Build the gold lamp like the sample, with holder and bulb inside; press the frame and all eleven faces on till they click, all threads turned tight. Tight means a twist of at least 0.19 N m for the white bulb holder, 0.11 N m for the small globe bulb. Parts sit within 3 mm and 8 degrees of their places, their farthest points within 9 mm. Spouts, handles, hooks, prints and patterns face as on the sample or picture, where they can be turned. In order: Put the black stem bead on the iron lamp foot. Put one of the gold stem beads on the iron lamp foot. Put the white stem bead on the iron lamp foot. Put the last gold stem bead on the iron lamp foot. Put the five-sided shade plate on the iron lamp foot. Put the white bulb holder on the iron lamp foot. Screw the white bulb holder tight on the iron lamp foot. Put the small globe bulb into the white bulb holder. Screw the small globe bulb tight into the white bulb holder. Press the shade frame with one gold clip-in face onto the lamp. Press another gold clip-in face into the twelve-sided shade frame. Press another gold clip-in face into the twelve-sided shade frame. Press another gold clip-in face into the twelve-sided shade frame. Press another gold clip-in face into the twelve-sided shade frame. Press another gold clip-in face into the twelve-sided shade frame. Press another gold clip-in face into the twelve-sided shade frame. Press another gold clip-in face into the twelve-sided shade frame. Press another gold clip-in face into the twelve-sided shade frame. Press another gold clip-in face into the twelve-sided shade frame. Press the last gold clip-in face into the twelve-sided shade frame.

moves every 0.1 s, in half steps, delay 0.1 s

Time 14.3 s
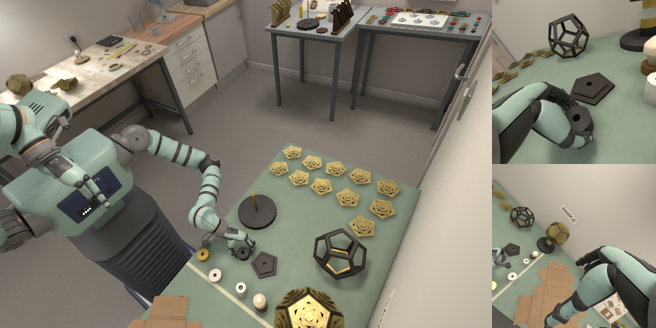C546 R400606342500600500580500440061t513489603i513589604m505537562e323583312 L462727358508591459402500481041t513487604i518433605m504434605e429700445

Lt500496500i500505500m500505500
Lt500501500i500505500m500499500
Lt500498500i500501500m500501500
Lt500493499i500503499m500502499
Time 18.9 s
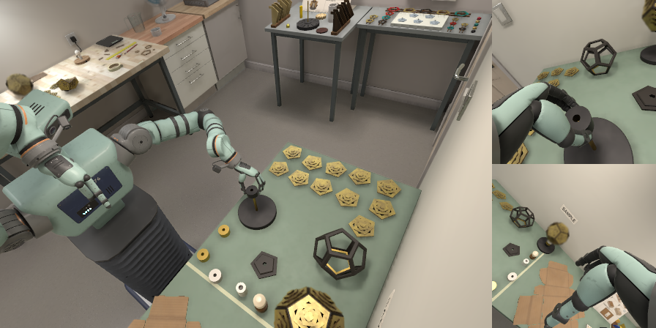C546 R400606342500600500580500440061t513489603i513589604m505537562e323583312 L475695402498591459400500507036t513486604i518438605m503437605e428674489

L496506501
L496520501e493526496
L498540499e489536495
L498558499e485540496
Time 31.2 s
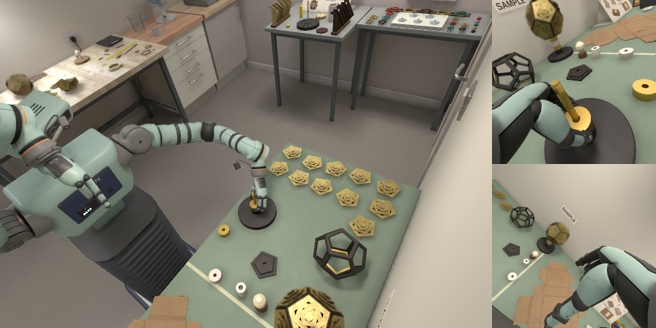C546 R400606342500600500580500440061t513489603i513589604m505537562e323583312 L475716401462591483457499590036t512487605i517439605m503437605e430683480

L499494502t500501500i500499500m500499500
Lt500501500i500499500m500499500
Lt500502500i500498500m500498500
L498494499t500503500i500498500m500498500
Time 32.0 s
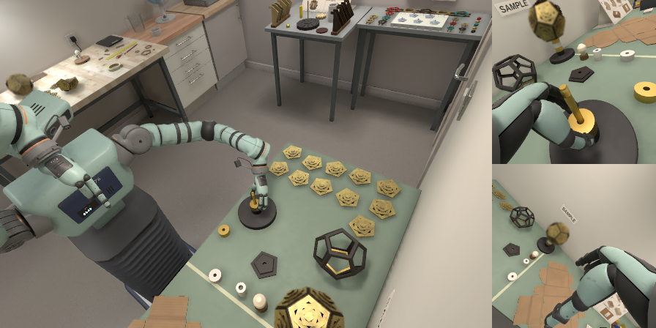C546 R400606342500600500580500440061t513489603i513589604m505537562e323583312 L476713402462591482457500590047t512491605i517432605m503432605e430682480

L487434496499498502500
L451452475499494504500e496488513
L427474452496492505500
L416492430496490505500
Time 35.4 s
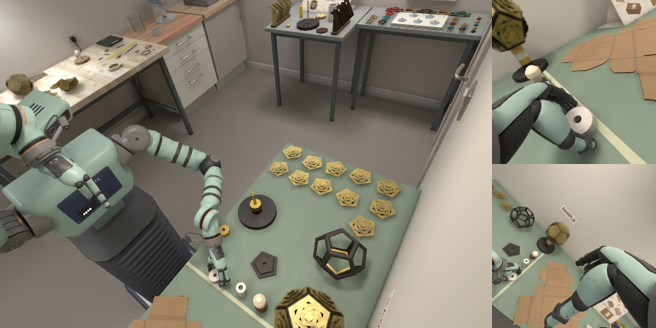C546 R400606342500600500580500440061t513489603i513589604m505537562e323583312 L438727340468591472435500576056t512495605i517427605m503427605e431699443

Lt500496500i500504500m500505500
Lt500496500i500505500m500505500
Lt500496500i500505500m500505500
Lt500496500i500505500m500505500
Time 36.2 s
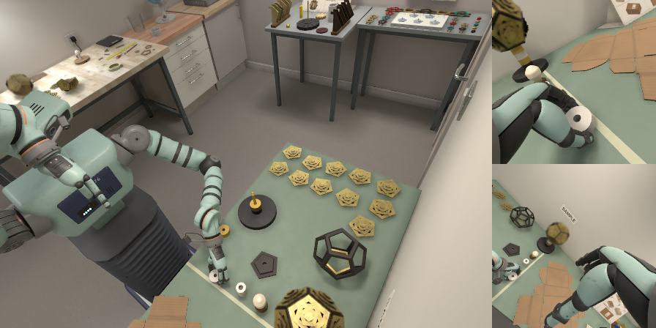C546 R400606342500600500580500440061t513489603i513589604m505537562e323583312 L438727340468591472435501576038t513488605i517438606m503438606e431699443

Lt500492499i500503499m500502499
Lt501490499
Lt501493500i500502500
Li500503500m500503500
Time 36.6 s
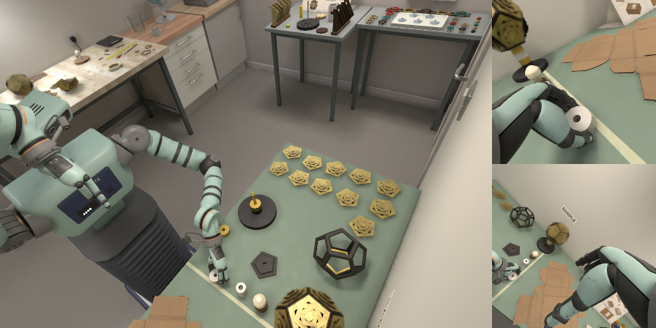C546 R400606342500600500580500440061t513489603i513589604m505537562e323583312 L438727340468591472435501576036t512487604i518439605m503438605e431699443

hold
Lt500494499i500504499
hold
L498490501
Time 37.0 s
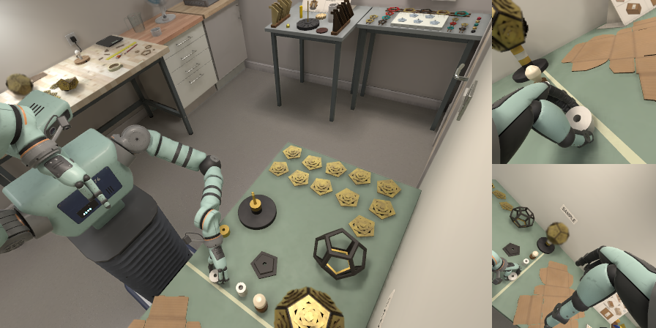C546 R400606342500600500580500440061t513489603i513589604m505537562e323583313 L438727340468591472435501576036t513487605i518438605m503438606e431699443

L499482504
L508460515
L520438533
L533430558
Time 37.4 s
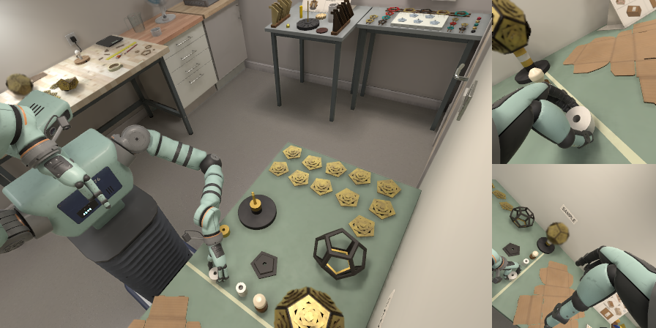C546 R400606342500600500580500440061t513489603i513589604m505537562e323583312 L439722341469591472435501576036t513487604i518439605m503438606e432697444

L546430578t500493499
L553432588t500492499i500504500m501503499
L555436591t500491499m501504499e507452575
L555440591i500505499e500454571
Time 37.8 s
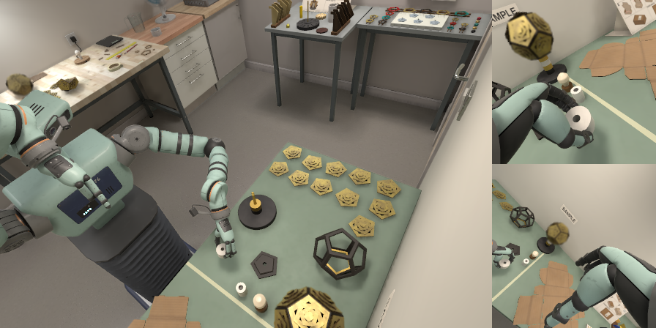C546 R400606342500600500580500440061t513489603i513589604m505537562e323583312 L449708357469591472435501576036t513487604i518439605m503438606e437686458

L555442591e496450570
L556442593e493448567
L558444594e489452559
L558446594e485456552
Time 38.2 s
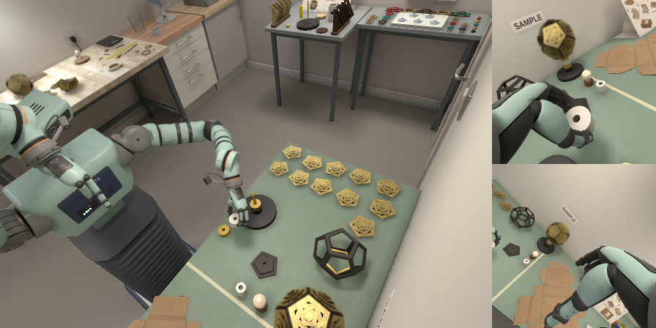C546 R400606342500600500580500440061t513489603i513589604m505537562e323583312 L462695377469591472435501576036t513487604i518439605m504438606e436675475

L558448594e485458544
L556458593e485468537
L551470583e486482527
L532488553e492492512
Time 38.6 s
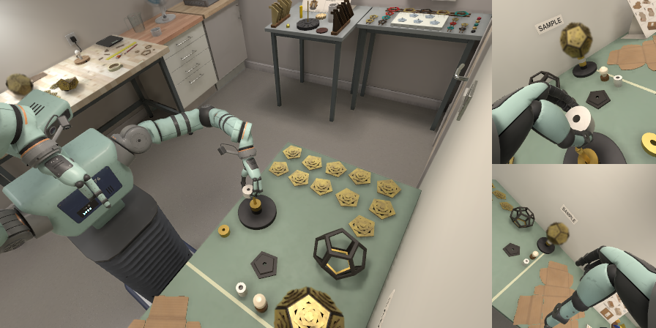C546 R400606342500600500580500440061t513489603i513589604m505537562e323583312 L475685398469591472435501576036t512487604i518439605m504438606e433666485

L514502523
L502504507
hold
hold
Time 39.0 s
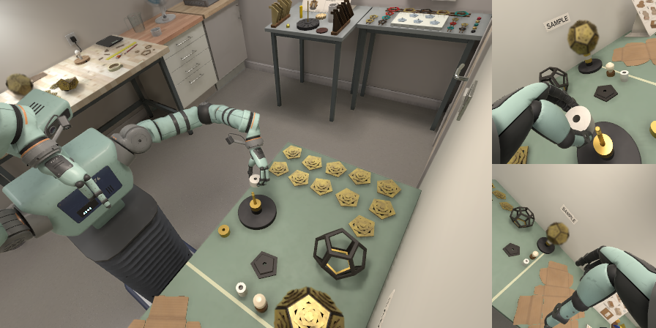C546 R400606342500600500580500440061t513489603i513589604m505537562e323583312 L480684405468591472435501576036t512487604i518439605m504438606e431665487

hold
L493502496501500498500
L486506492504500495500
L479512486506500493500
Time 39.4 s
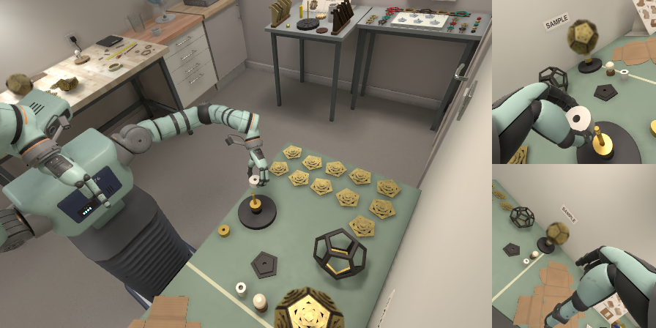C546 R400606342500600500580500440061t513489603i513589604m505537562e323583312 L479685405469591473435501576036t512487604i518439605m504438606e431665488

L476518483507500492500t502492499m500504498
L479524486504500493500
L488524492
L495520496
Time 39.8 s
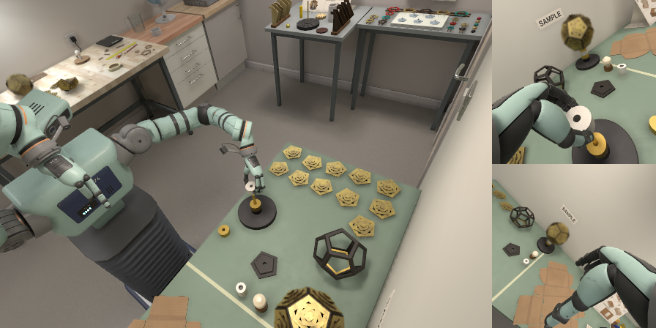C546 R400606342500600500580500440061t513489603i513589604m505537562e323583312 L475690402474594476435501576036t514487604i518439605m504439605e431667488

L498516499
L498512499
L496506499
hold
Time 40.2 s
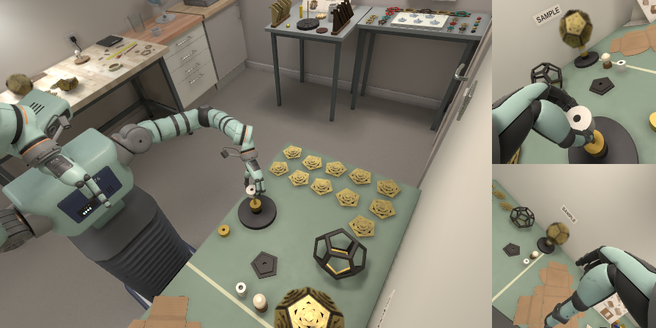C546 R400606342500600500580500440061t513489603i513589604m505537562e323583312 L475694401474593476435501576036t514487604i518439605m504439605e430669488

L498498501501500498500t499491499
hold
hold
L496512499
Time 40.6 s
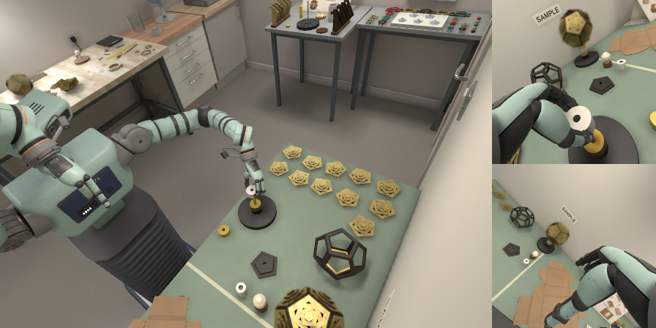C546 R400606342500600500580500440061t513489603i513589604m505537562e323583312 L475695402474594476435502576036t513487604i518439605m504438605e430670488

L498532499499500502500
L498554501498500506500
L498566501496500505500
L498554499
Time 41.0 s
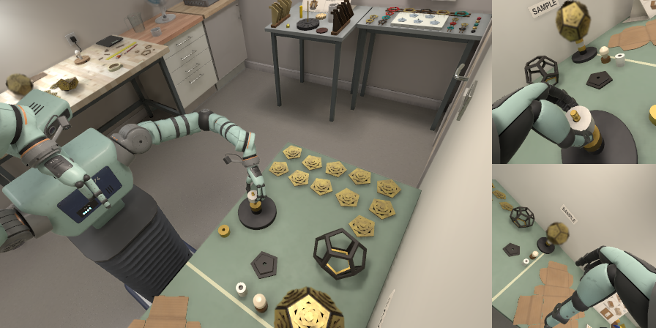C546 R400606342500600500580500440061t513489603i513589604m505537562e323583312 L475704402472593475435500576036t513487604i518439605m504438605e429674488

L498532499
L498512501
hold
hold
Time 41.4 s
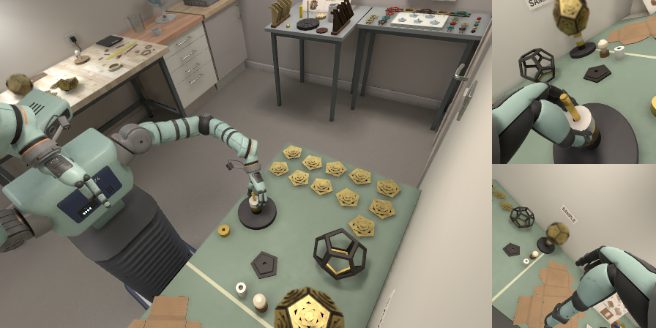C546 R400606342500600500580500440061t513489603i513589604m505537562e323583312 L476711402471592474435501576036t513487604i518439605m504438605e427679487

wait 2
L498496499t500494500i499503500m500503500
L498494499t500498500i500501500m500501500
L498494501t500501500i500499500m500499500
L498494501t500501500i500499500m500499500
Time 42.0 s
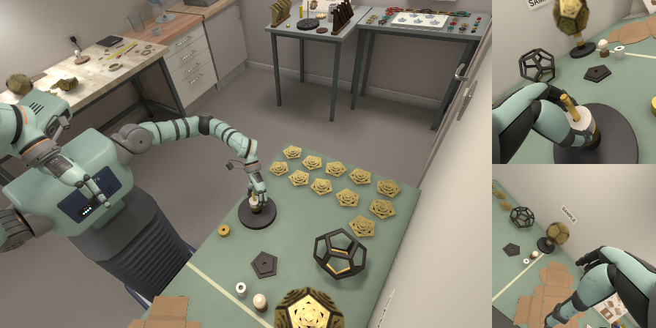C546 R400606342500600500580500440061t513489603i513589604m505537562e323583312 L476711402471592475435501576037t513488605i518438605m504438605e427679487

Lt500502500i500498500m500498500
Lt500502500i500498500m500498500
L499490502t500505500i500493500m500494500
L501480502t500502500i500496500m500497500
L506456508t500506500i500492500m500492500
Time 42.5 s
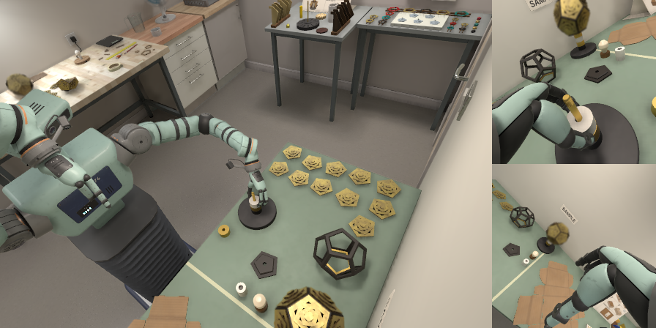C546 R400606342500600500580500440061t513489603i513589604m505537562e323583312 L476709402472592475435501576046t513491605i518433605m504433605e427678487

L507434510t499503500e510472503
L483426495496500499500
L455434475494502498500
L431460459494504498500
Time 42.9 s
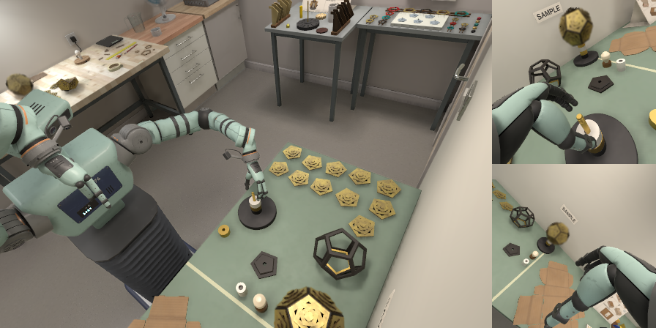C546 R400606342500600500580500440061t513489603i513589604m505537562e323583312 L474696402472592473435503576055t513495605i518427605m504427605e429673489

L416492451494504498500
L420528454495502503500
L429556458498500506500
L439572468502498507500e492552485
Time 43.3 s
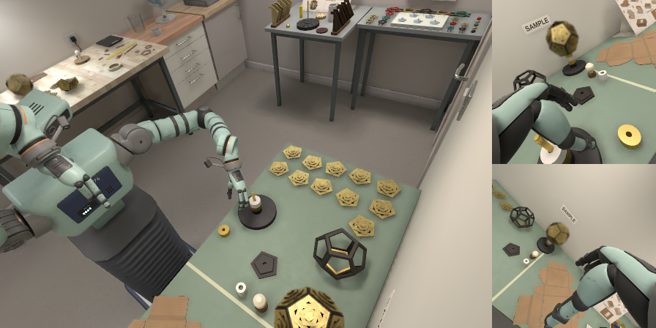C546 R400606342500600500580500440061t513489603i513589604m505537562e323583312 L458698392471591471436505577055t512495605i518427605m504427605e428672490

L449572475504496507500e488556484
L464556481
L478534489
L488516497502500501500
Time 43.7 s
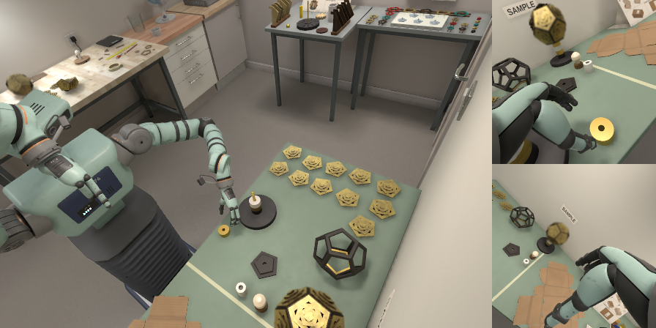C546 R400606342500600500580500440061t513489603i513589604m505537562e323583312 L449713387468591472435501576055t512495605i518427605m504427605e425683487

hold
hold
L495506496
L490514493
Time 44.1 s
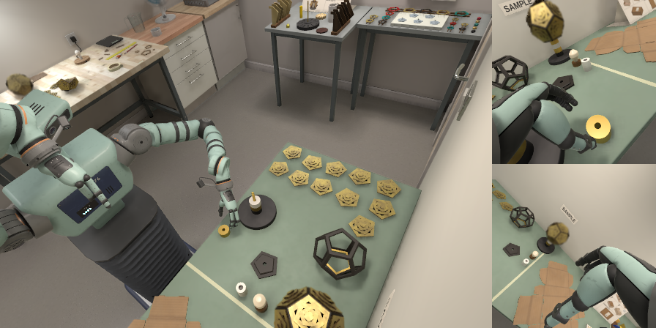C546 R400606342500600500580500440061t513489603i513589604m505537562e323583312 L448714386468591473435500576055t512495605i518427605m504427605e425684486

L485526487
L482534484
L483534487498500499500
L486530490
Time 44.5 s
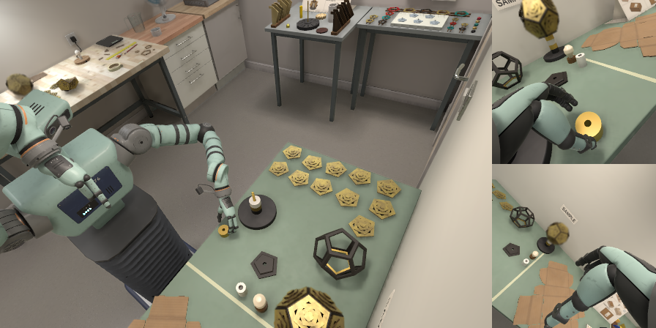C546 R400606342500600500580500440061t513489603i513589604m505537562e323583312 L445721384468591473435500576055t512495605i518427605m504427605e424689484

L488524492
L491514495
L495504496
hold
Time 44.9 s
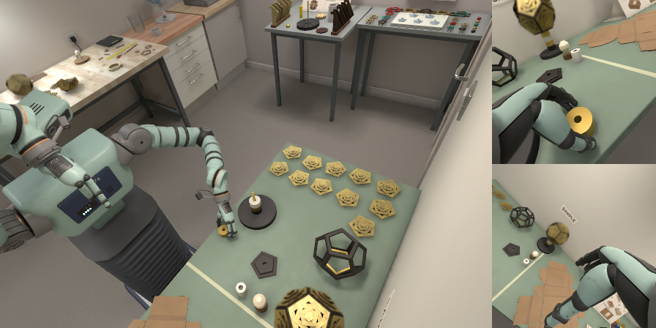C546 R400606342500600500580500440061t513489603i513589604m505537562e323583312 L443726382468591472435500576055t512495605i518427605m504427605e421693483

hold
Lt500498500i500503500m500503500
Lt500496500i500505500m500505500
hold
Lt500496500i500505500m500505500
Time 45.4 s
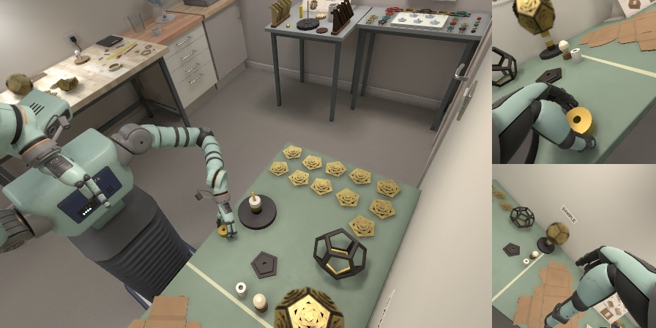C546 R400606342500600500580500440061t513489603i513589604m505537562e323583312 L443726382468591472435501576050t513493605i518430605m504430605e421694483

Lt500496500i500505500m500505500
Lt500496500i500505500m500505500
Lt500496500i500505500m500505500
Lt500496500i500505500m500505500
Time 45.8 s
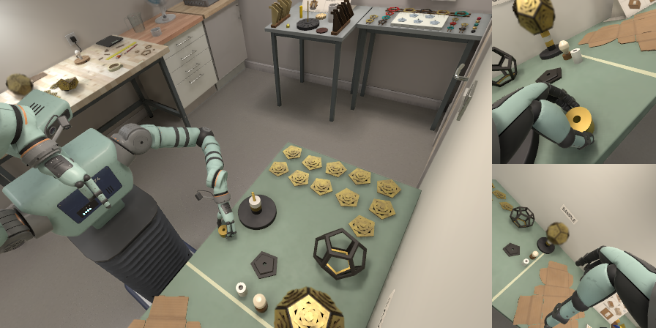C546 R400606342500600500580500440061t513489603i513589604m505537562e323583312 L443726382468591472435500576040t513488605i518436605m504436605e421694483

Lt500496500i500505500m500505500
Lt500499500i500501500m499500500
Lt500495499i499502499m500501499
Lt501490498i499504499m500502499
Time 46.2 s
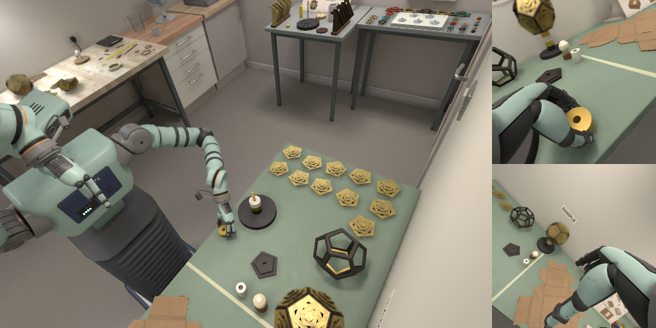C546 R400606342500600500580500440061t513489603i513589604m505537562e323583312 L443726382468591472435501576037t513488605i518439606m503438606e421694483

Lt501491499
Lt500491499i500506499m500504499
Lt500492499
hold
hold
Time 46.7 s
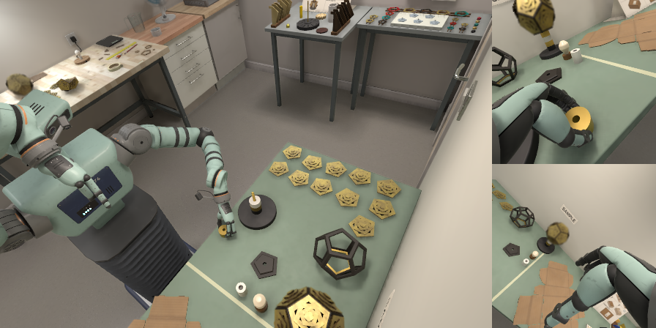C546 R400606342500600500580500440061t513489603i513589604m505537562e323583312 L443726382468591472435501576035t513486604i518439605m503438605e421694483

L498492501
L499482502
L507458506500498500500
L518432511
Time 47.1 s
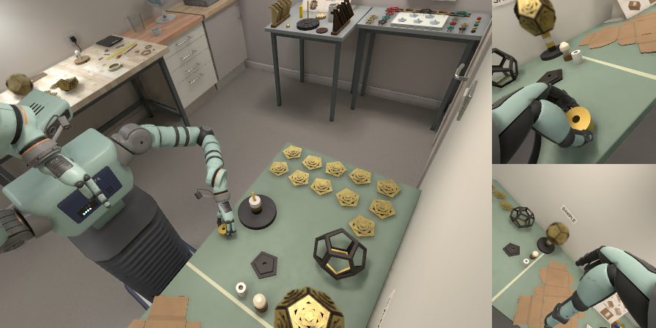C546 R400606342500600500580500440061t513489603i513589604m505537562e323583312 L444724382468590472434500575035t513486604i518439605m503438605e422693483

L531414522500496500500e526444512
L547406530500494500500e522436517
L556406537e520432516
L561412541500498500500e514440515
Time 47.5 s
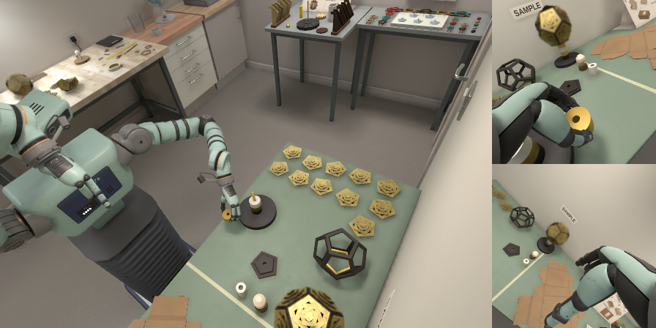C546 R400606342500600500580500440061t513489603i513589604m505537562e323583312 L453705388469590471432500573035t513486604i518439605m503438605e427681487

L568420545
L574426547501502498500
L575440549500506500500
L574452547500506500500
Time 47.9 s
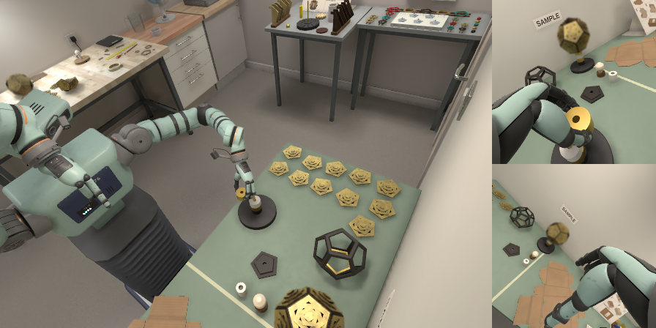C546 R400606342500600500580500440061t513489603i513589604m505537562e323583312 L469689398469591471433500574035t513486604i518439605m503438605e429668489

L554472535
L529490521
L510496509t499492499
L499496502500500500500
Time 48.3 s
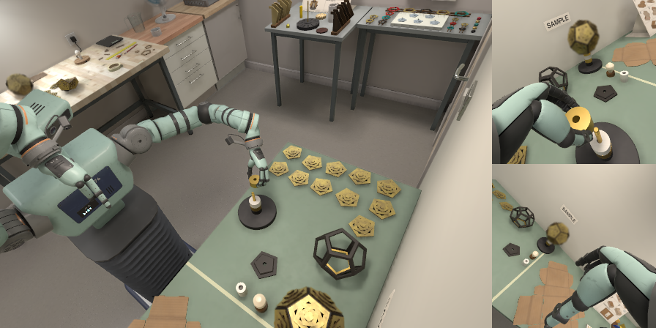C546 R400606342500600500580500440061t513489603i513589604m505537562e323583312 L480684405468590472434500575035t513486604i518439605m503438605e431665488

hold
hold
hold
hold
L493502496501500498500
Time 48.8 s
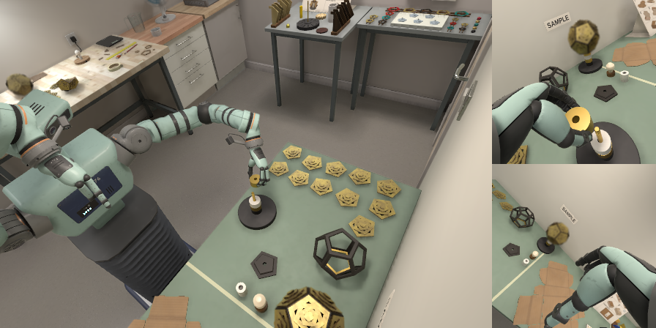C546 R400606342500600500580500440061t513489603i513589604m505537562e323583312 L480684405468590472434500575035t512486604i518439605m503438605e431665488

L486506490
L479512486503500497500
L476520483504500495500e499518498
L479522486
